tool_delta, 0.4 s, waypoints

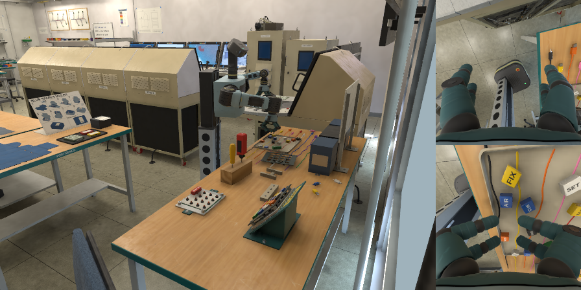R 354 654 1995, -12 98 -17, 82 0 -57, 24, tips 19 -20 109, 19 20 109, -19 20 109, -19 -20 109. L 358 505 2366, 0 100 1, 71 0 -71, 112, tips 19 66 131, 19 -66 131, -19 -66 131, -19 66 131. Base. Camera 703, 0 35 94, 100 1 0

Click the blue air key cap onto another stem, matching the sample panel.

R503499500500500500501t500501500i500500500m500500500r500500501 L504499502500500500500
